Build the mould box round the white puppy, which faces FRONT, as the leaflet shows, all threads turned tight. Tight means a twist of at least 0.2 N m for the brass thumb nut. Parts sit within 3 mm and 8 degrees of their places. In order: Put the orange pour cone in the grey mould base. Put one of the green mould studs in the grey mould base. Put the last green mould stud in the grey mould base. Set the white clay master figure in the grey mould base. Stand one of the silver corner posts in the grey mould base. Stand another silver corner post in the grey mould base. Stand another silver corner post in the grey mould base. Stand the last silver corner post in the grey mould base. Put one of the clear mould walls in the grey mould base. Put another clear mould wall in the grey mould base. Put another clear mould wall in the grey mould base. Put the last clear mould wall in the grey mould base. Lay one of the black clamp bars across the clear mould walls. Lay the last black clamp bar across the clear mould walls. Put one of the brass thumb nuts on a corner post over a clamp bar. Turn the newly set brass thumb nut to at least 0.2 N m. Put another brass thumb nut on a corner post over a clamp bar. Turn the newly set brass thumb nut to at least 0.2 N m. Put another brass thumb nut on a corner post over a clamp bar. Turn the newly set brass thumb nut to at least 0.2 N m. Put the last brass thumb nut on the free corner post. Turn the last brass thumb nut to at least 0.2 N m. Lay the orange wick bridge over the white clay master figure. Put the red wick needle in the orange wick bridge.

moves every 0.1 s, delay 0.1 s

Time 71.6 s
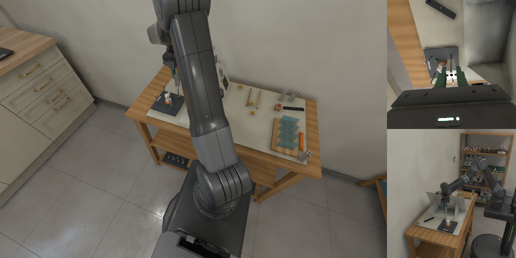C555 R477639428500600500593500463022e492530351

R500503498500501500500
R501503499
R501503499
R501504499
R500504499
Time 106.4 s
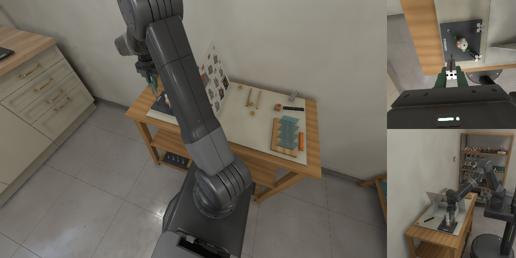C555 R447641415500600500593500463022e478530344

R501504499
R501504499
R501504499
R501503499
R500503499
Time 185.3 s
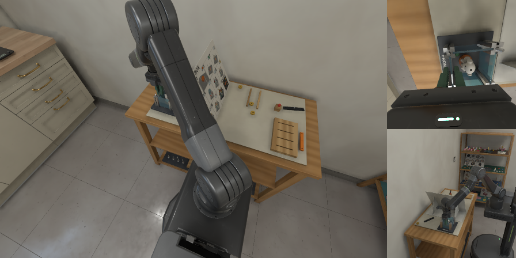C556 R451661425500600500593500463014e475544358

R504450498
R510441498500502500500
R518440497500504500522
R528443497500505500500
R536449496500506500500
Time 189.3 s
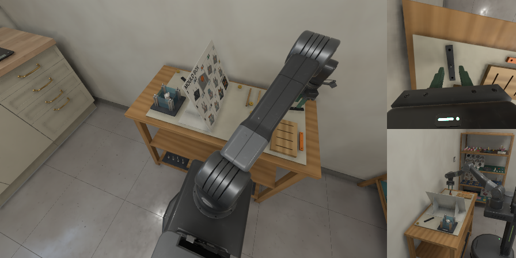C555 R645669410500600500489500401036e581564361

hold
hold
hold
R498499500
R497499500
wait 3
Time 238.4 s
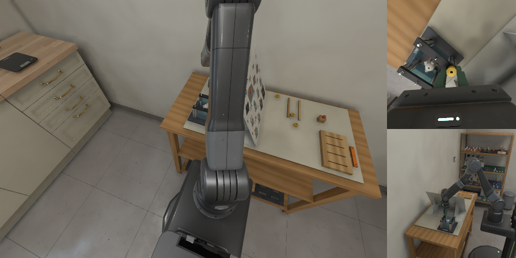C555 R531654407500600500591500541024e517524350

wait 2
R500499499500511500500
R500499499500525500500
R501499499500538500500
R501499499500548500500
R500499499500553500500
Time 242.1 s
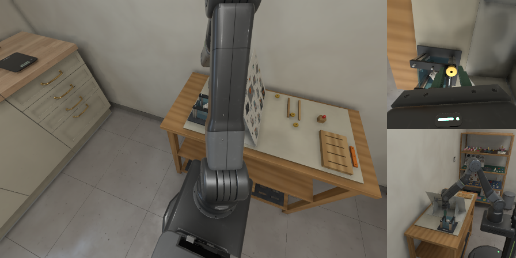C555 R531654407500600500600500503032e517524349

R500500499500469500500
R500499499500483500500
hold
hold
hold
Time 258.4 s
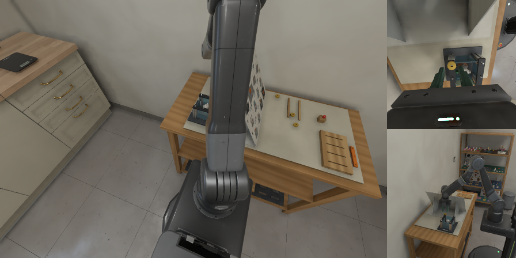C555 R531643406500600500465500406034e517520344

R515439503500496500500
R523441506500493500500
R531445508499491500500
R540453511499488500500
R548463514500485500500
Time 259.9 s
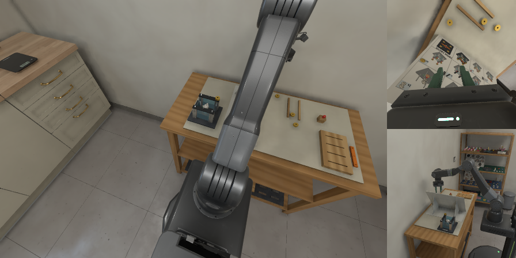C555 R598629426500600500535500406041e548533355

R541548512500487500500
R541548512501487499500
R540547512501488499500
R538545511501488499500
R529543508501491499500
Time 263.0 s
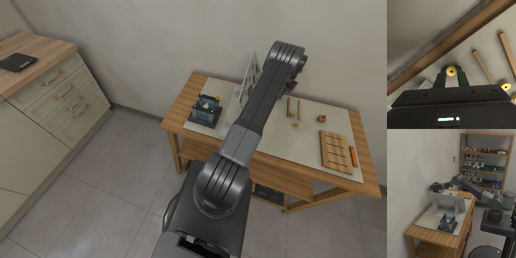C556 R628678435500600500563500422025e572578374

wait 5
R498500500
hold
hold
hold
R498491499
R498480499
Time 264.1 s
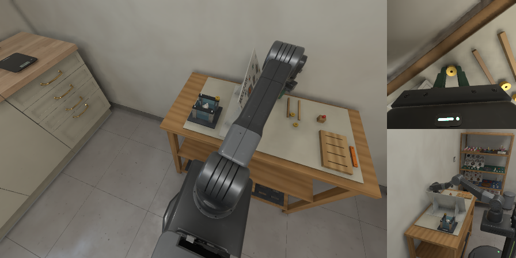C555 R628678436500600500563500422025e572578375

R495462497501498500500
R490449495500497500500
R482442491500496500500
R475444487500493500500
R467448484500491500500
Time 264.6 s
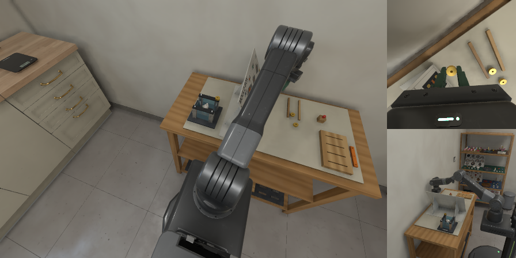C556 R624658433500600501566500425025e567562369

R460453481499489500500
R456457479499488500500
R455458478499488500500
R455458478499488501500
R455459479500487501500
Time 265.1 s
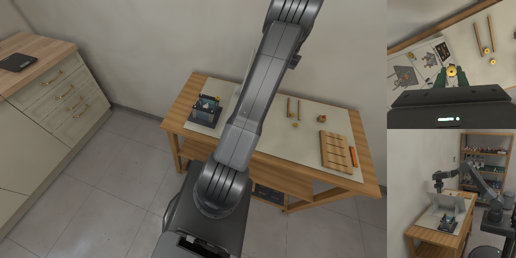C555 R603632423501600500580500439025e552536356

R455460478500487500500
R454460478499488500500
R452463477499487501500
R450468476500486501500
R446476474500485500500
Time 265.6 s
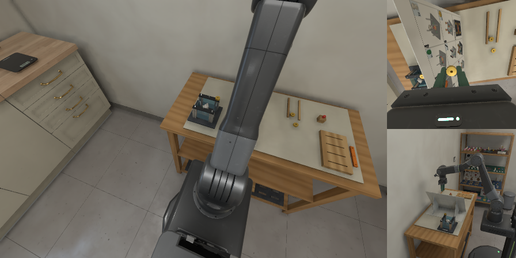C555 R579611412500600500592500460025e536518337

R444485473499484500500
R443498473499484500500
R444509474500485501500
R447520475500485501500
R450529476500486501500
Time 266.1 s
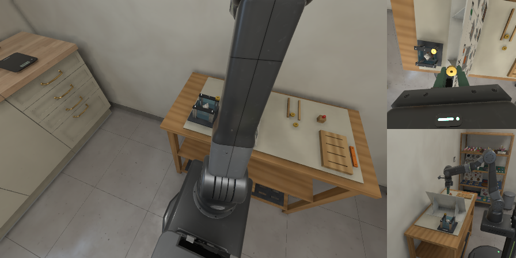C555 R549606398500600500599500488025e522509318

R455538478500488501500
R461544481500489500500
R469551485500491500500
R477554489500494501500
R486549493500496501500
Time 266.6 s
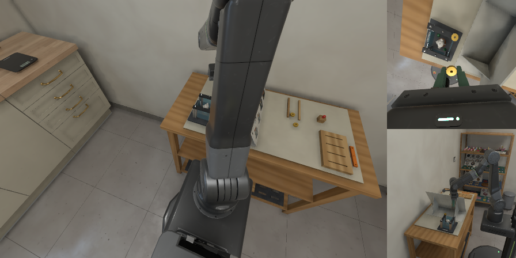C555 R526628388501600500599499510025e516509318

R493540496
R497528497
R499517498
R500507499
hold
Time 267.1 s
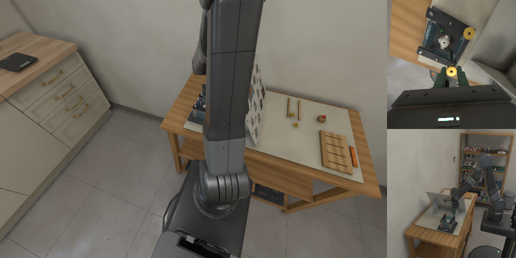C555 R522648385500600500599500514025e513514332

hold
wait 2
R501499500
R502500500
R501500499
hold
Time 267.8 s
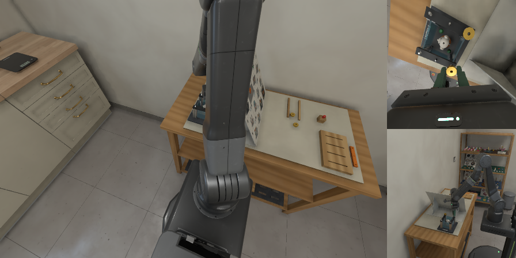C555 R522648386500600500599500514025e513514333

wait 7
R501500499
R501502499
R500504499
R500504499
R500504499
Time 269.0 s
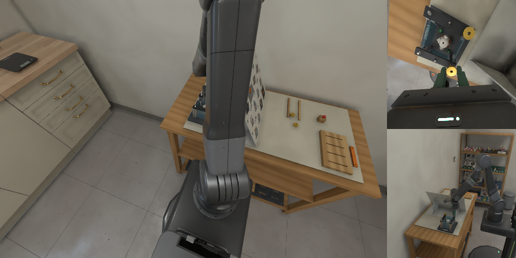C555 R522649385500600500599500514025e513515333

R501504499
R501504500
R500504500
R500504499
R500504499
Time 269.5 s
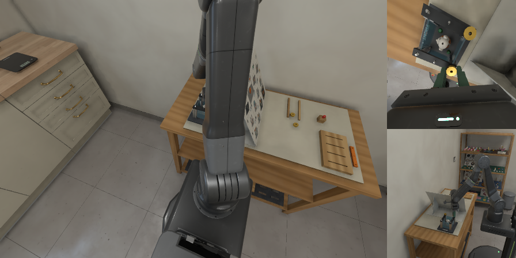C555 R522652386500600500599500514025e512516336

R500503499
hold
hold
R501501500500511500500
R501501500500525500500
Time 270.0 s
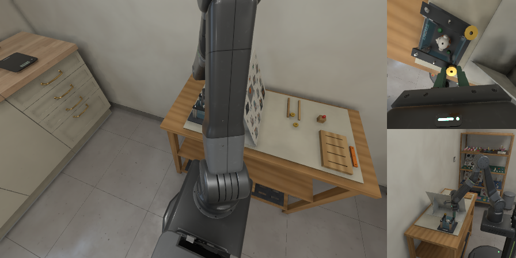C555 R522653385500600500599500512025e512516337

R501501500500539500500
R501501499500549500500
R501501499500554500500
R501501499500555500500
R501501499500555500500
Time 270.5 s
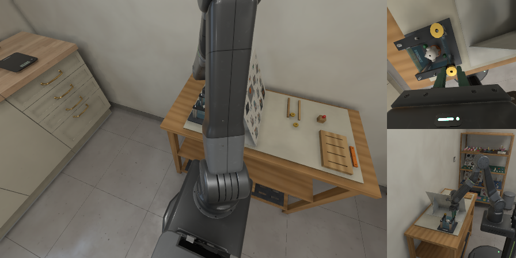C555 R522653385500600500569500428025e512516337

R500501499500555500500
R500501499500556500500
R500501499500556500500
R500501499500555500500
R500501499500555500500
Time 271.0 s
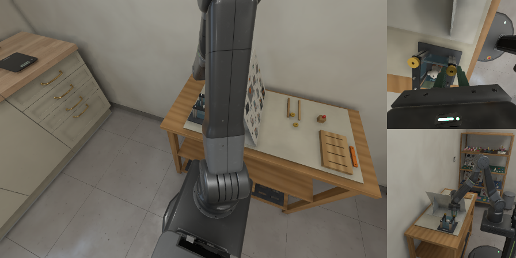C555 R522653385500600500473500404025e512516337

R500501499500555500500
R500501499500553500500
R500501499500544500500
R500501499500530500510
R500501499500507500507
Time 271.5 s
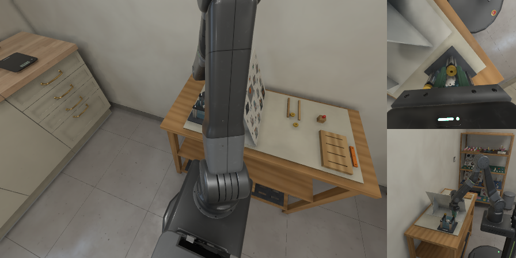C555 R522653385500600500410500456025e512516337

R500501499500484500500
R500501500500465500500
R500499500500453500500
R501499499500449500500
R501499499500449500500
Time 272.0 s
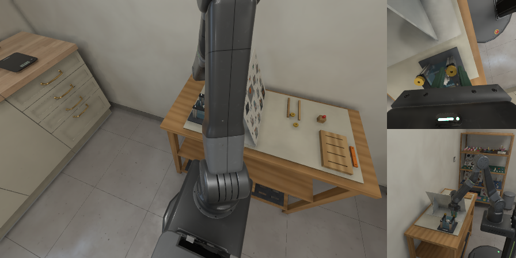C555 R522654385500600500446500416032e512517337

R500499499500448500500
R500499499500448500500
R500500499500448500500
R500500499500448500500
R500500499500449500500
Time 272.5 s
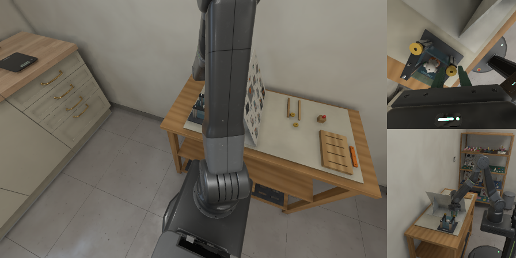C555 R522654385500600500540500408032e512516337

R501499500500449500500
R501499500500448500500
R500499499500448500500
R500500499500448500500
R500500499500450500468
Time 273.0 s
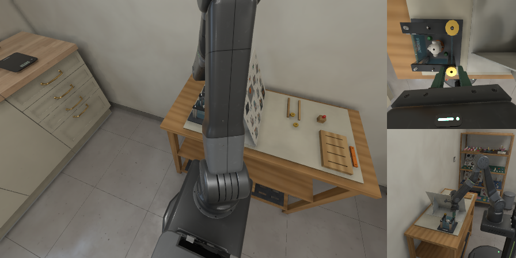C555 R522653385500600500598500482032e512516337

R500500499500459500500
R500499499500471500500
R501499499500485500500
R501499499500495500500
hold
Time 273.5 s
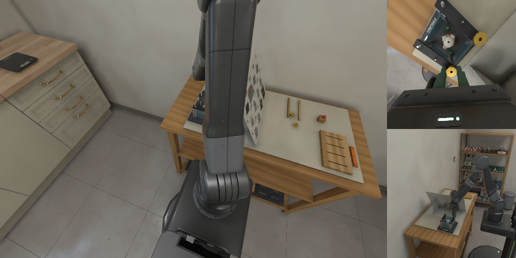C555 R522654385500600500593500537025e512517337

hold
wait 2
R500499499500511500500
R500499499500524500500
R500499499500536500500
R500499499500546500500
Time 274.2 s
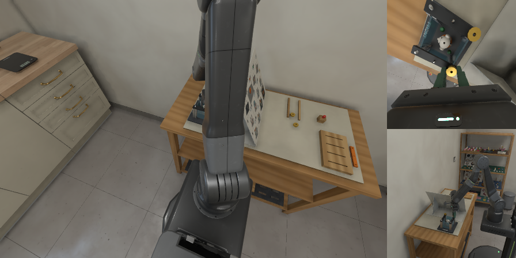C555 R522654385500600500600500506025e512517337

R500499499500551500500
R500499499500552500500
R500499499500552500500
R500499499500552500500
R500499499500552500500
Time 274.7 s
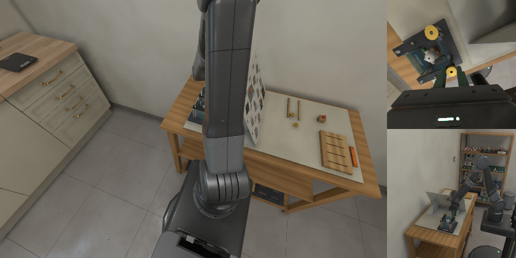C555 R522654385500600500568500427025e512517337

R500499499500551500500
R500499499500551500500
R500499499500552500500
R500499499500552500500
R500499499500552500500
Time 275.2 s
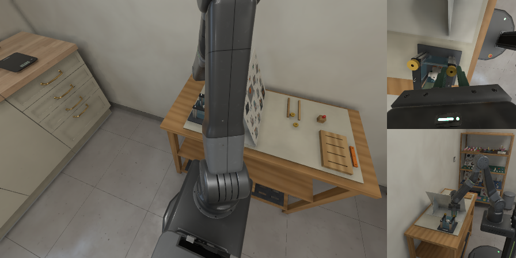C555 R522654385500600500478500403025e512517337

R500499499500552500500
R500499499500550500500
R500499499500541500500
R500499499500528500510
R500499499500505500507
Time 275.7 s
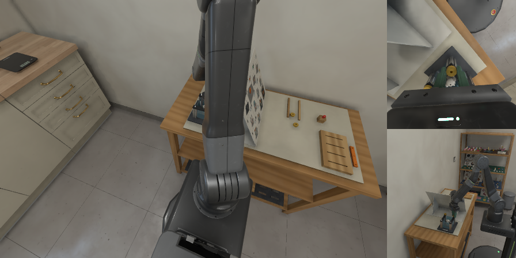C555 R522654385500600500411500454025e512517337

R500499499500483500500
R500499499500464500500
R501499499500453500500
R501500499500449500500
R500500499500448500500
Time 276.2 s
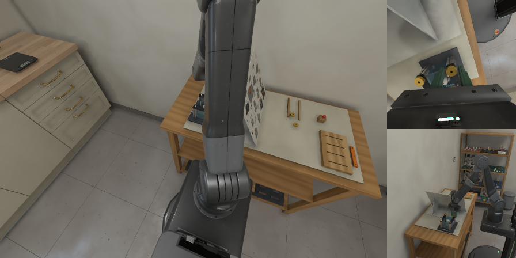C555 R522654385500600500455500411032e512517337

R500499499500448500500
R500499499500449500500
R500500499500449500500
R500500499500448500500
R501499499500448500500
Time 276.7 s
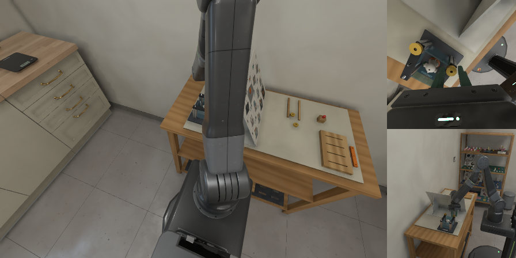C555 R522654385500600500540500408032e512517337

R501499499500448500500
R500500500500448500500
R500500500500448500500
R500499499500449500500
R500499499500451500468
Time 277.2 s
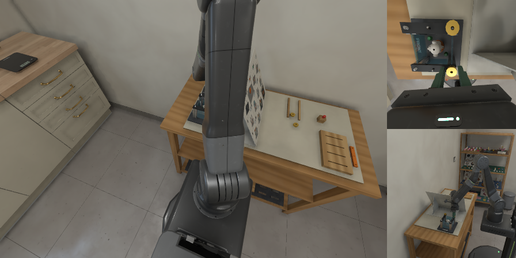C555 R522654385500600500600500492032e512517337

R500499499500459500500
R501500499500470500500
R501500499500484500500
hold
hold
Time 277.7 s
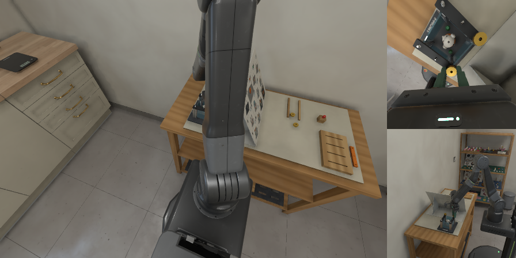C555 R522654385500600500593500537024e512517337

hold
hold
R500499499500511500500
R500499499500523500500
R500499499500536500500
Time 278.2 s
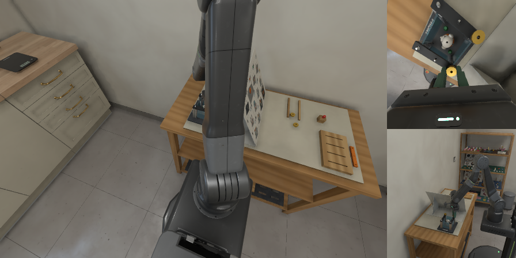C555 R522654385500600500596500526023e512517337

R500499499500547500500
R500499499500551500500
R500499499500551500500
R501499499500552500500
R501499499500552500500
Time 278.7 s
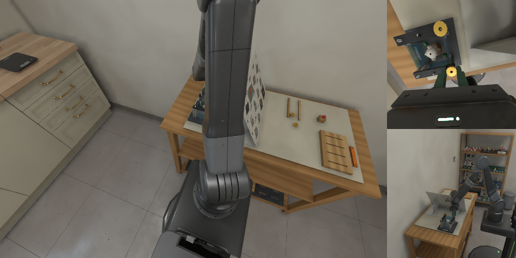C555 R522654385500600500581500442023e512517337

R501499499500552500500
R501499499500552500500
R501499499500552500500
R501499499500552500500
R501499499500552500500
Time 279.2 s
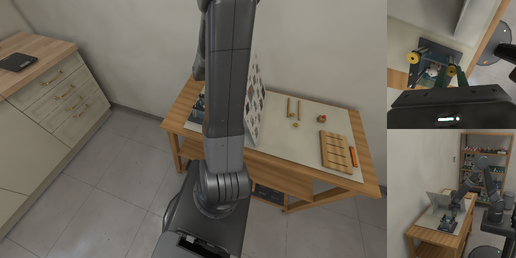C555 R522654385500600500497500400023e512517337

R501499499500551500500
R501499499500551500500
R501499499500550500500
R501499499500541500500
R501499499500528500510
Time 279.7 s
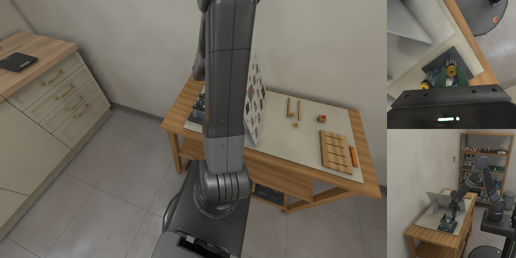C555 R522654385500600500417500444023e512517337

R501499499500505500509
R501499499500483500500
R501499499500465500500
R501499499500453500500
R500499499500448500500
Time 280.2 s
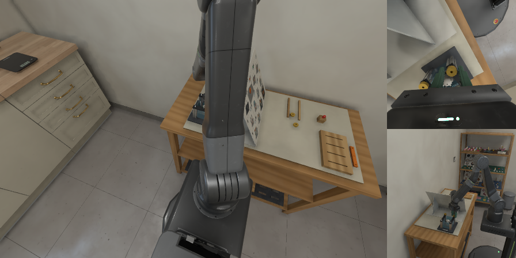C555 R522654385500600500430500428032e512517337

R500500499500448500500
R500500499500448500500
R500500499500448500500
R500499499500448500500
R500499499500448500500
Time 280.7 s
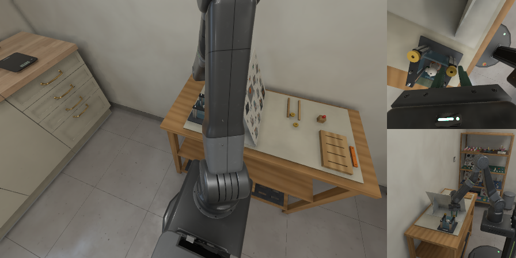C555 R522654385500600500521500402032e512517337

R500499499500448500500
R500500499500449500500
R500500499500449500500
R500499499500448500500
R501499499500448500500
